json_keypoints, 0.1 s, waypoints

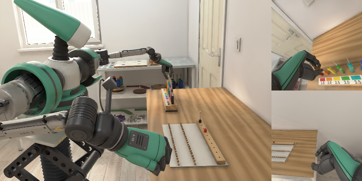R 512 -387 211, 1 60 -80, 100 -3 -1, 13, tips 15 27 124, 15 67 126, 6 44 74, -10 41 66, -21 39 60. L 417 734 138, 5 3 -100, -84 -53 -6, 3, tips 15 -38 124, 24 -57 125, 6 -56 125, -10 -43 56, -22 -41 51. Base. Camera 603 -880 522, -24 93 -28, 97 24 -5
{"right": {"points": [510.6, -459.6, 306.4, 495.7, -386.9, 210.7, 529.1, -387.9, 210.5], "thumb": [15.3, 26.9, 124.3], "index": [15.4, 66.7, 125.6], "middle": [6.5, 43.8, 74.0], "ring": [-9.7, 40.5, 65.7], "little": [-21.3, 39.1, 59.5]}, "left": {"points": [410.0, 730.7, 258.2, 406.8, 728.2, 137.7, 426.4, 740.5, 139.2], "thumb": [15.4, -38.3, 124.1], "index": [24.1, -56.6, 125.1], "middle": [5.8, -56.3, 124.9], "ring": [-9.9, -42.5, 55.8], "little": [-21.7, -41.5, 50.7]}, "base": [0.0, 0.0, 0.000]}

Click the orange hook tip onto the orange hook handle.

{"right": {"points": [511.2, -459.4, 306.5, 495.7, -387.0, 210.6, 529.2, -388.2, 210.1], "thumb": [15.2, 27.0, 124.3], "index": [14.8, 66.2, 125.3], "middle": [6.4, 43.8, 73.0], "ring": [-9.8, 40.6, 65.6], "little": [-21.1, 39.1, 59.6]}, "left": {"points": [408.7, 728.4, 256.1, 406.8, 726.8, 135.8, 423.7, 737.4, 137.0], "thumb": [17.2, -55.4, 117.6], "index": [21.9, -47.3, 121.5], "middle": [5.4, -48.3, 121.2], "ring": [-10.1, -42.8, 55.7], "little": [-21.4, -41.5, 50.6]}, "base": [0.1, -0.5, 0.000]}
